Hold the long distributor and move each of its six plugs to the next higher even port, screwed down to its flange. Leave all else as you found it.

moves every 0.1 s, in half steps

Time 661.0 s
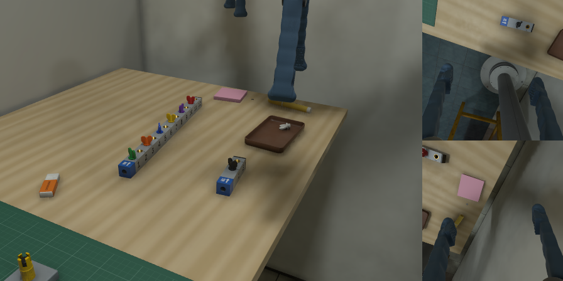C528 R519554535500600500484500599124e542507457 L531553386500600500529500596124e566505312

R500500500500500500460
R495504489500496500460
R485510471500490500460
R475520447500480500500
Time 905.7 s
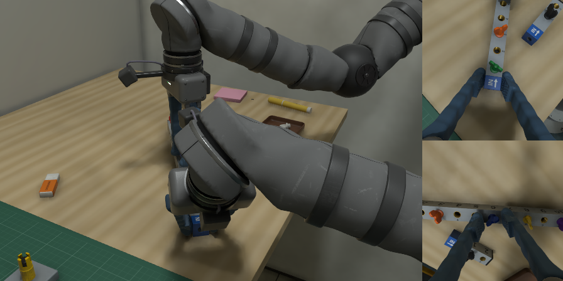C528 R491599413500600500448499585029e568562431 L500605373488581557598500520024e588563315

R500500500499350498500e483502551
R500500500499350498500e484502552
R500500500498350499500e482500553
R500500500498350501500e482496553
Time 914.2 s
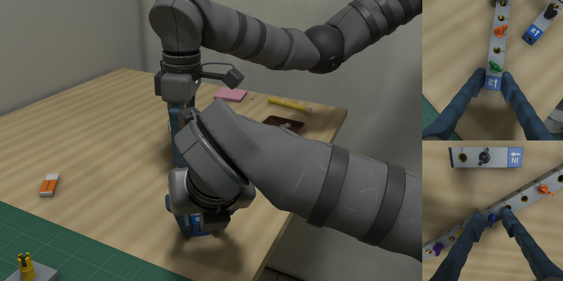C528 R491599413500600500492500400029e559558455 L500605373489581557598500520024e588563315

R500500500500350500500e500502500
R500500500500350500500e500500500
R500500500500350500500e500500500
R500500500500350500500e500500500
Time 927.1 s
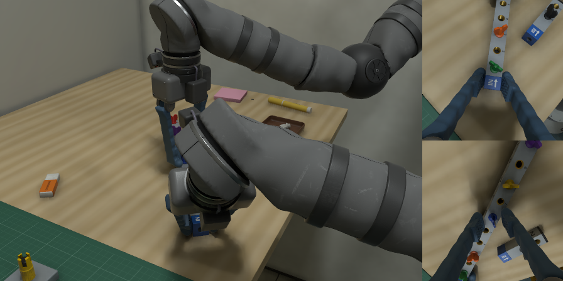C528 R491600413500600500569500572029e570560424 L500605373488581557598500520024e588563315

R500500500498408501500e497506518
R500500500498372501500e493510527
R500500500500356500500e491510536
R500500500500352500500e490508538
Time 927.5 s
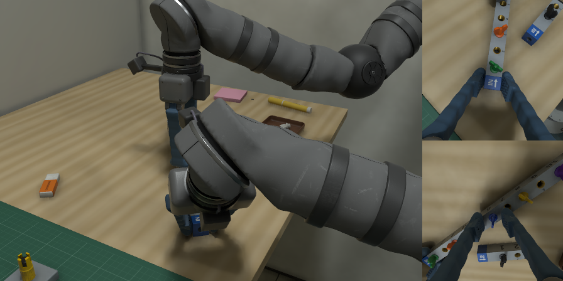C528 R491600413500600500518500598029e569561428 L500605373488581557598500520024e588563315

R500500500500350500500e487508541
R500502500499350498500e486506546
R500502500499350498500e485504548
R500500500500350500500e483502551
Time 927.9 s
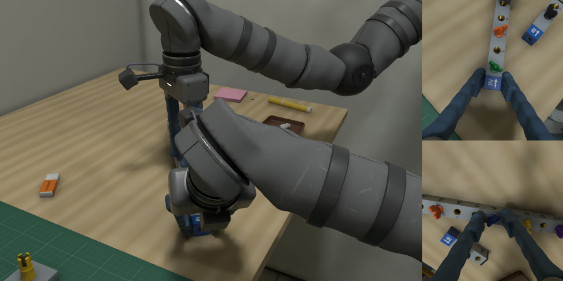C528 R491600413500600500439500579029e567562434 L500605373488581557598500520024e588563315

R500500500500350500500e484500552
R500500500498350501500e482498553
R500500500499350498500e482494553
R501500502499350498500e481492551
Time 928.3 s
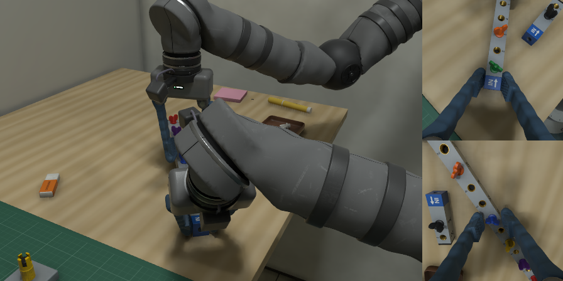C528 R491600413500600500400500508029e564562443 L500605373488581557598500520024e588563315

R501500502499358498500e482490547
R502500499498398499500e489494534
R502500499498442499500
R500500500
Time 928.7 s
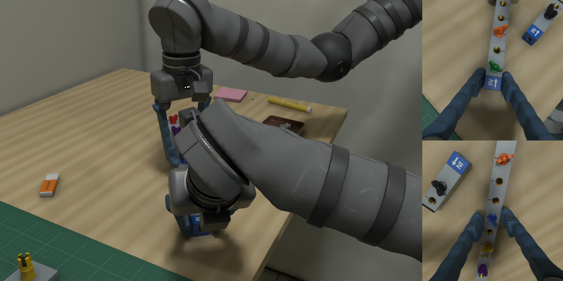C528 R491600413500600500416500447029e562560449 L500605373488581557598500520024e588563315

R500500500500494500471
hold
hold
hold
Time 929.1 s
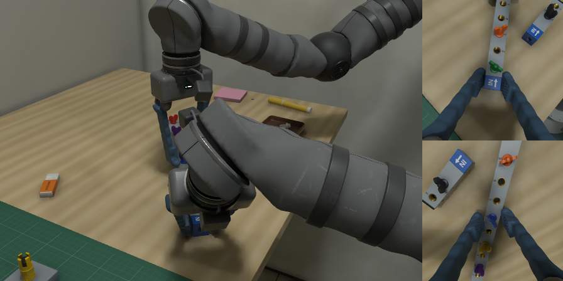C528 R491600413500600500417500444027e562560449 L500605373488581557598500520024e588563315

hold
hold
hold
hold
R500498500500540500500
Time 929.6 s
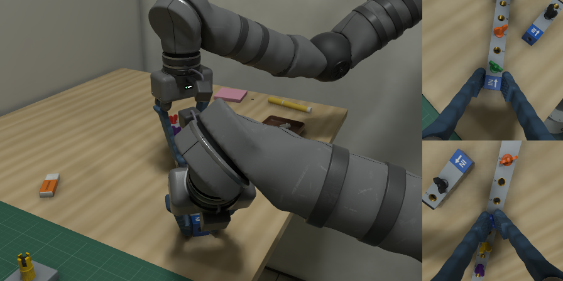C528 R491600413500600500417500444005e562560449 L500605373488581557598500520024e588563315

R500498500500580500500
R500498500500614500500
R499498498500626500500e516508460
R500500500500628500500e515506458
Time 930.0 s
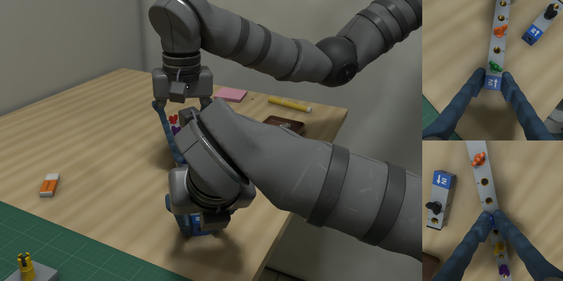C528 R491600413500600500400500492005e564562444 L500605373488581557598500520024e588563315

R500500500501628502500e515504458
R500498500500628500500e517502456
R500498500500630500500e516500454
R500498500500630500500e514496454
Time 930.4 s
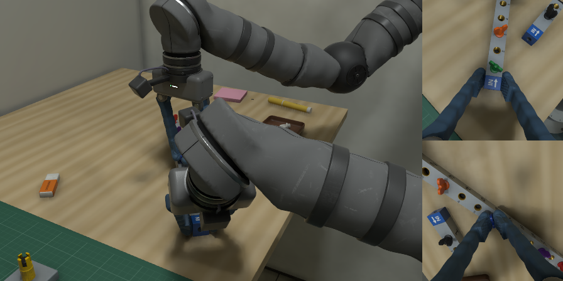C528 R491600413500600500420500560005e567562437 L500605373488581557598500520024e588563315

R500500500500630500500e513496457
R500500500502628499500e511494459
R500498500500624500500e510492462
R500498500500606500500e508492469
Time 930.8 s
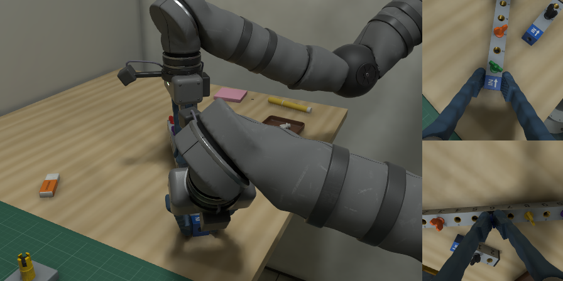C528 R491600413500600500479500598005e569562430 L500605373488581557598500520024e588563315

R500498500500582500500e506494477
R500498500500550500500e502496487
Re500498494
hold
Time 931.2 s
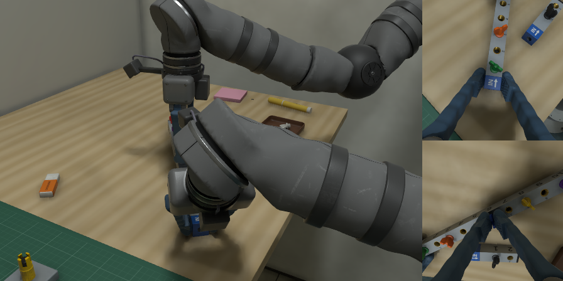C528 R491600413500600500514500599005e569561427 L500605373489581558598500519024e587563315

hold
hold
R499500498500518500500
R499500498500528500500
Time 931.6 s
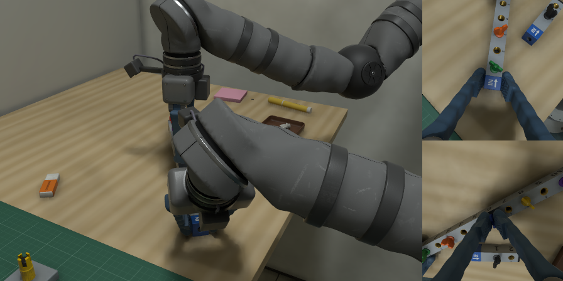C528 R491600413500600500517500598005e570561427 L500605373489581558598500519024e587563315

R499500498500528500500
R500498500500520500500
hold
hold
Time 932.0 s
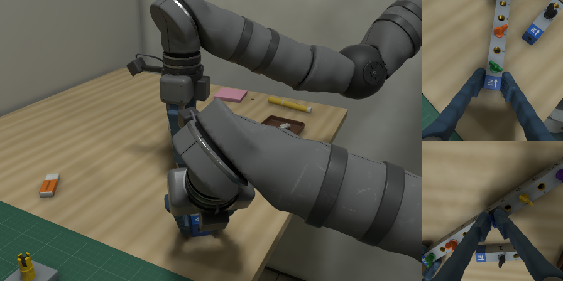C528 R491600413500600500525500597007e570561426 L500605373489581558598500519024e587563315

hold
R498500501500506500522
hold
hold
R500500500
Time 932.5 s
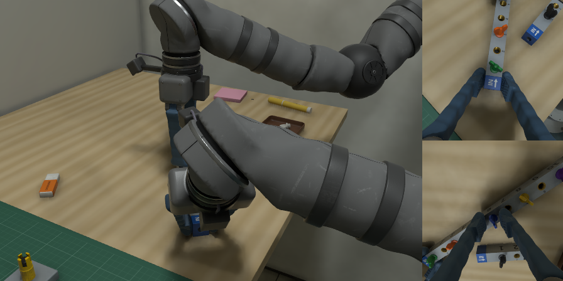C528 R491600413500600500527500596029e570560426 L500605373489581557598500519024e588563315

hold
hold
hold
hold
R500500500500466500500
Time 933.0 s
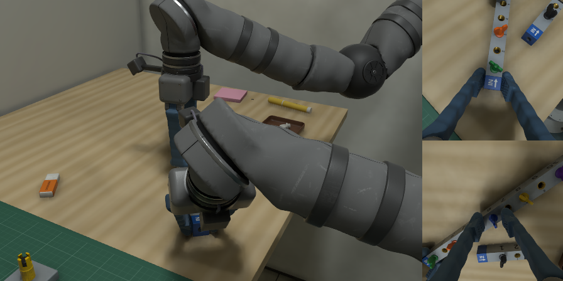C528 R491600413500600500528500596029e570560426 L500605373489581557598500520024e588563315

R500496500500436500500e495504518
R500480500500424500500e487502527
R501460496500434500500e482496530
R506452477500446500500
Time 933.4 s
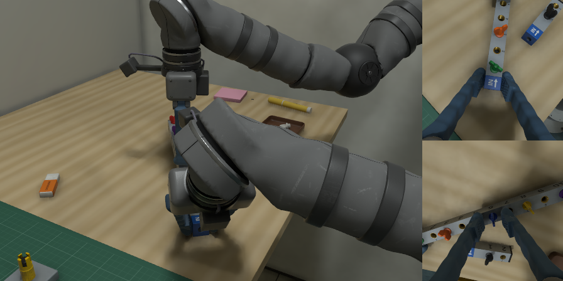C528 R491597413500600500494500600029e568561429 L500605373489581557598500520024e588563315

R509458458500450500500
R514474438500452500500
R517486427500450500500
R519496422499450498500
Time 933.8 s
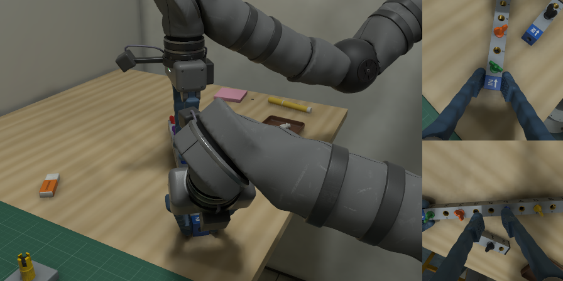C528 R493592405500600500467500594029e567559428 L500605373489581557598500519024e588563315

R519502420499450498500
R514518432500450500500e510492468
R511534443498452501500e511500480
R507544465498462501500e510510497
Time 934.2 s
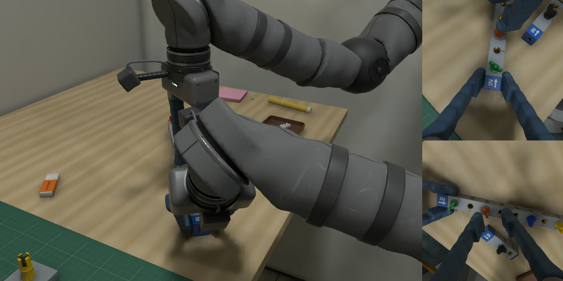C528 R496594393500600501442500581029e569557422 L500605373489581557598500520024e588563315

R505546482498474501500e507514509
R503532495e503512512
hold
R500506500
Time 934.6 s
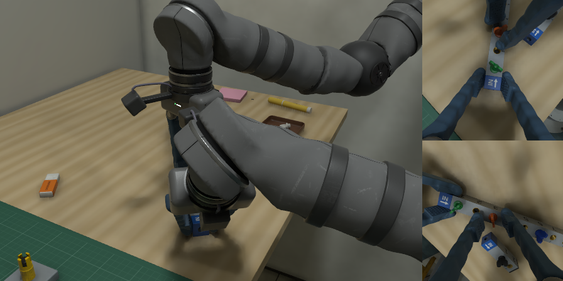C528 R496600391500600500433500574029e569558423 L500605373489581557598500520024e588563315

R500502500500500500471
hold
hold
hold
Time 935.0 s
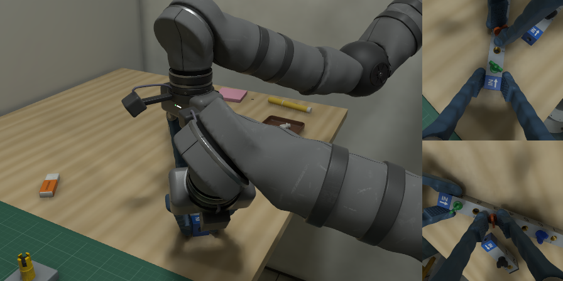C528 R496600391500600500433500574006e569559424 L500605373489581557598500519024e588563315

hold
hold
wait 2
R500498500500456500500
R500498500500410500500e487502527
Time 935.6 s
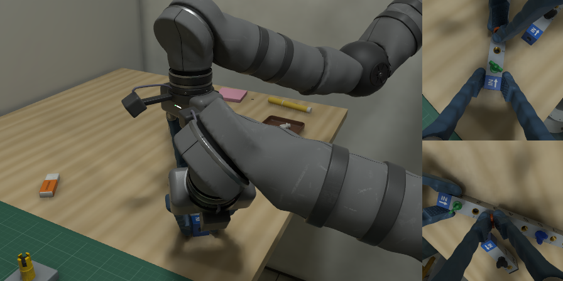C528 R496600391500600500430500572005e569559424 L500605373489581557598500519024e588563315

R500498500500372500500e480500539
R500498500500360500500e477500544
R500498500500356500500e477496544
R500498500500356500500e477494544
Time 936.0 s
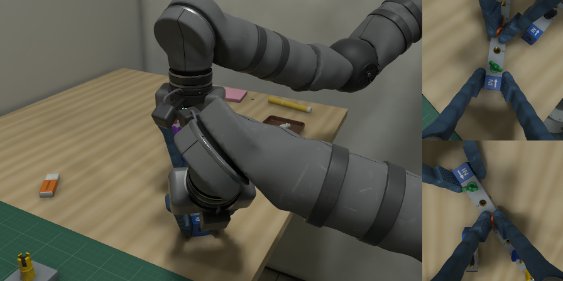C528 R496600391500600500400500507005e566558430 L500605373489581557598500520024e588563315

R500498500500356500500e477492542
R500498500500356500500e477490542
R502500499499356498500e479490537
R502500499499356498500e485492527
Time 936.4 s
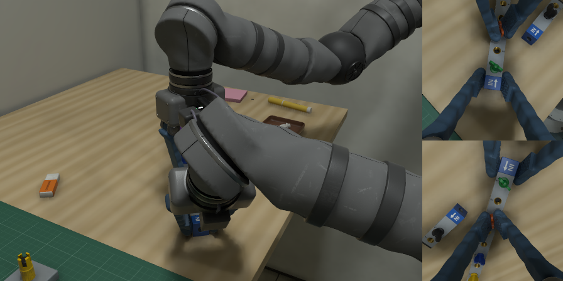C528 R496600391500600500426500432005e562557437 L500605373489581557598500519024e588563315

R502498499499356498500e492494515
R502498499500356500500e497498505
R500498500500356500500e500500500
R500498500500356500500e500500500
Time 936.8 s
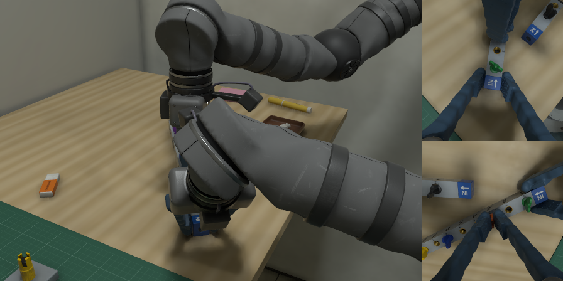C528 R496600391500600500498500400005e561556438 L500605373489581557598500519024e588563315

R500500500499356498500e500500500
R500500500499356498500e500500500
R500498500499354498500e499498502
R500498500500354500500e501500502
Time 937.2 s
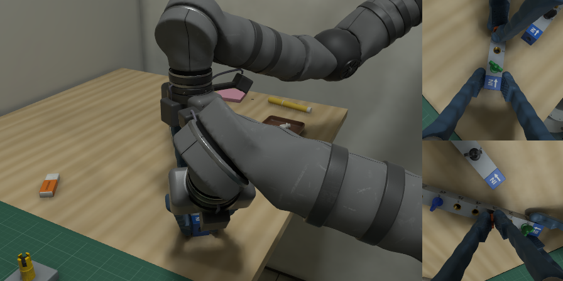C528 R496600391500600500571500429005e561556438 L500605373489581557598500519024e587563315

R500498500500354500500e500500500
R500498500500356500500e500500500
R500500500500356500500e498500501
R500500500500356500500e498498501
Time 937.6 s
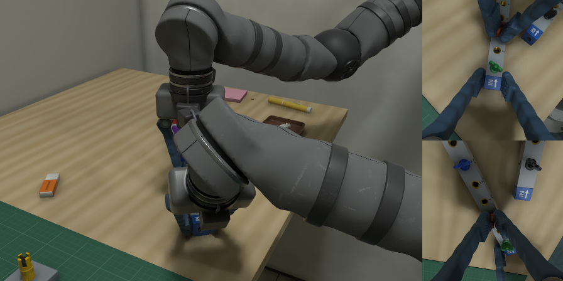C528 R496600391500600500600500502005e561557438 L500605373489581557598500519024e587563315

R500498500500356500500e494496508
R500498500500356500500
R500498500500356500500
R500498500500362500523
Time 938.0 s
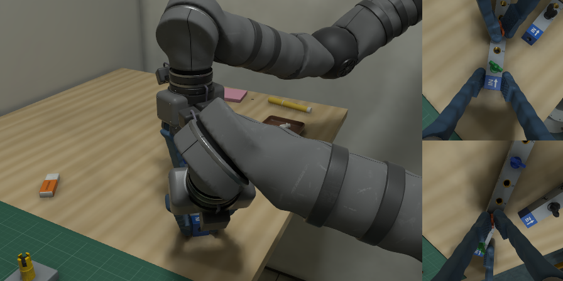C528 R496600391500600500568500574005e560556441 L500605373489581557598500520024e588563315

R501498502500400500500
R501500502500444500500
hold
R500500500
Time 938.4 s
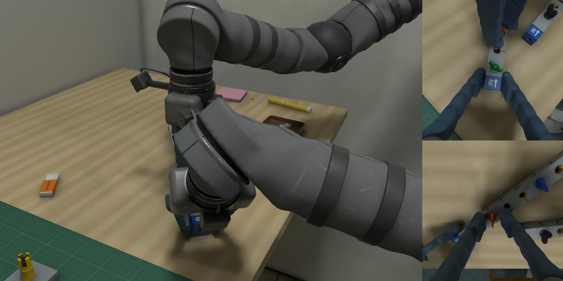C528 R496600391500600500530500595029e558554444 L500605373488581557598500520024e588563315

hold
R500500500500508500500
R500500500500546500500
R500500500500592500500
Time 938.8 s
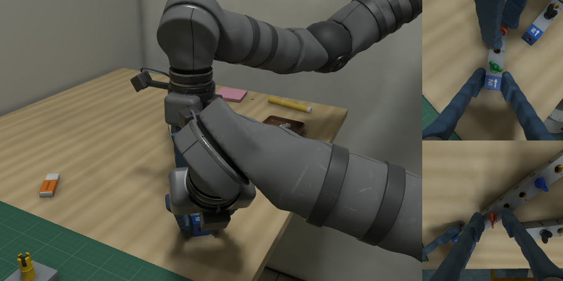C528 R496600391500600500535500594029e558554443 L500605373488581557598500520024e588563315

R500500500500628500500
R502500499500644500500
R500500500502648499500
R500500500502650499500
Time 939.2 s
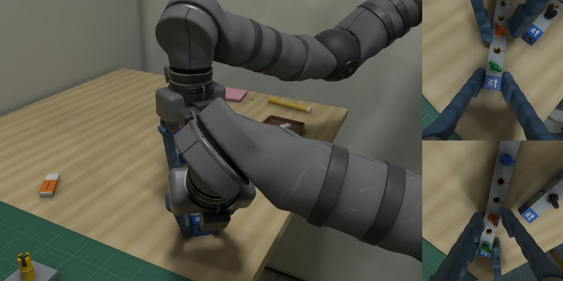C528 R496600391500600500589500545029e562557438 L500605373488581557598500520024e588563315

R500502500502650499500e520508461
R500500500500650500500
R500500500501650502500
R501500498500648500500
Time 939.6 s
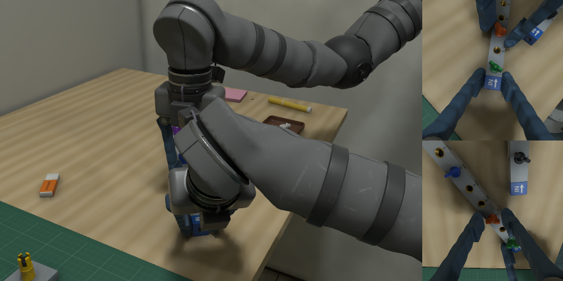C528 R496600391500600499593500464029e565558431 L500605373489581557598500520024e588563315

R501500498502648499500
R500500500502648499500e518500462
R500500500502650499500e512500476
R501500502502650501500e506502492
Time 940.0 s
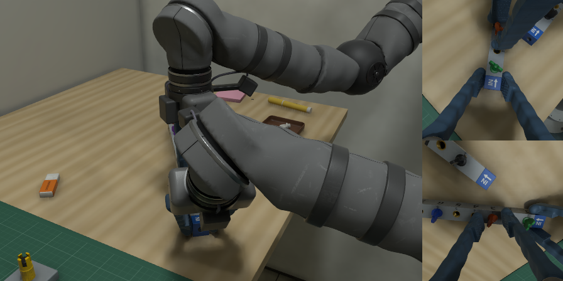C528 R496600391501600499536499407029e568558425 L500605373488581557598500520024e588563315

R500500500502650501500e501500498
R500500500502650499500e502500499
R500500500500650500500e499500498
R500500500500650500500e500500500
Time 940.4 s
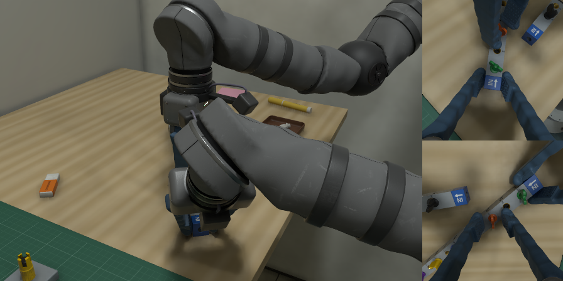C528 R496600391500600500455500411029e569558424 L500605373489581557598500520024e588563315

R500500500500650500500e499500502
R500500500500650500500e500500500
R500500500500650500500e499498498
R500500500500650500500e501498496
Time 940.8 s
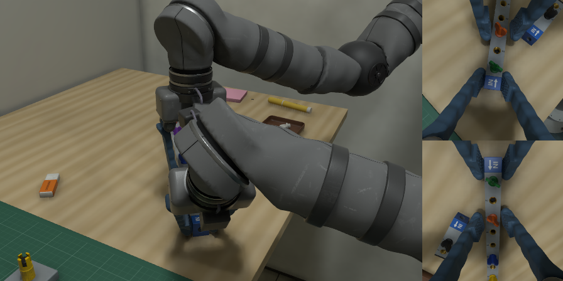C528 R496600391500600500403500474029e569559424 L500605373488581557598500520024e588563315

R500500500500650500500e501498496
R500500500500650500500e501498496
R500500500500650500500e498498501
R500500500500650500500e499498502
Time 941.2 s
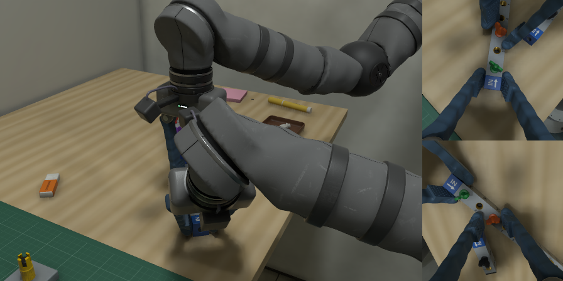C528 R496600391500600500416500554029e569559424 L500605373488581557598500520024e588563315

R500500500500650500500e498498501
R500500500500642500500e498498501
R500500500500604500500e498498501
R500500500500558500500
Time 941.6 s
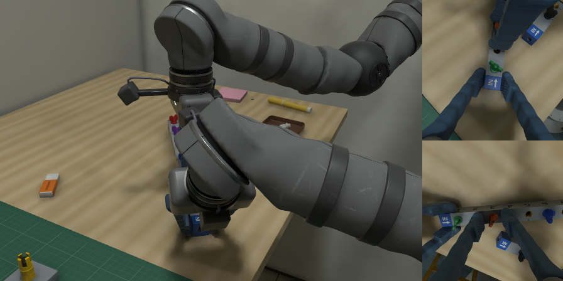C528 R496600391500600500478500598029e569558424 L500605373488581557598500520024e588563315

hold
R500500500500506500471
hold
hold
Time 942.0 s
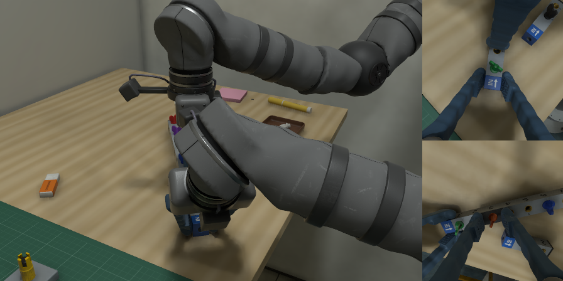C528 R496600391500600500488500599029e569558424 L500605373488581557598500520024e588563315

hold
hold
hold
hold
hold
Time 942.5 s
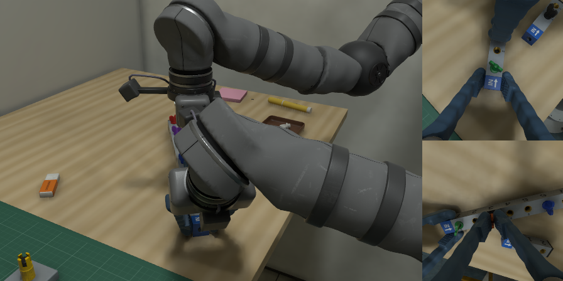C528 R496600391500600500488500599005e569558424 L500605373489581557598500520024e588563315

R500498500500454500500
R500498500500408500500e487500527
R500498500500370500500e480500539
R500498500500356500500e477498544
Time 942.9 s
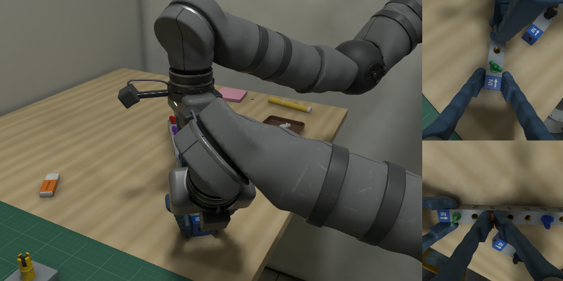C528 R496600391500600500452499588005e568559427 L500605373489581557598500520024e588563315

R500498500499352498500e475494544
R500498500499352498500e475492543
R500498500499352498500e475490543
R500498500500352500500e477488542
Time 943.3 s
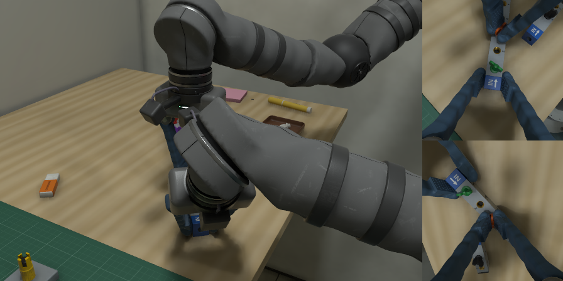C528 R496600391500600500403500524005e564558434 L500605373489581557598500520024e587563315

R500500500500352500500e481490535
R500498500500352500500e489494520
R502498499499352498500e496496507
R502498499500352500500e497498503
